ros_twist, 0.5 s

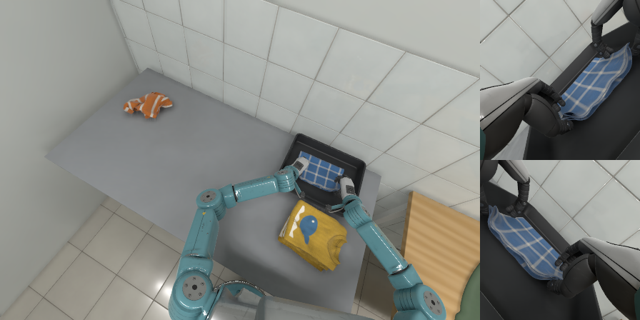R 726 -88 814, 36 7 -93, 91 19 37, 34, tips 15 22 124, 21 71 126, 4 71 126. L 726 91 816, 36 -8 -93, -91 19 -37, 32, tips 15 -22 124, 21 -71 126, 4 -68 125. Base. Camera 185 195 1692, 45 16 -88, 45 -89 7

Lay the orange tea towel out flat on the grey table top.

right_twist: {linear: {x: -0.020, y: 0.001, z: 0.000}, angular: {x: -0.03, y: 0.18, z: 0.01}}
right_gripper: {position: 0.036}
right_thumb: {thumb_x: 0.000, thumb_y: 0.002, thumb_z: 0.001}
right_index: {index_x: 0.001, index_y: -0.002, index_z: -0.001}
right_middle: {middle_x: 0.000, middle_y: 0.000, middle_z: 0.000}
left_twist: {linear: {x: -0.020, y: 0.000, z: 0.000}, angular: {x: 0.04, y: 0.16, z: 0.00}}
left_gripper: {position: 0.036}
left_thumb: {thumb_x: 0.000, thumb_y: -0.003, thumb_z: 0.000}
left_index: {index_x: -0.001, index_y: 0.001, index_z: -0.002}
left_middle: {middle_x: -0.001, middle_y: -0.003, middle_z: 0.000}
cmd_vel: {linear: {x: 0.000, y: 0.000}, angular: {z: 0.000}}
